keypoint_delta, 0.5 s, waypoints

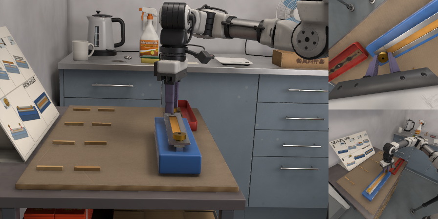R 28 255 1107, 1 100 0, -29 0 -96, 27. Base. Camera 349, 1 23 97, 100 -4 0

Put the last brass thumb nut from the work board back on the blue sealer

R499500500515500478485500521
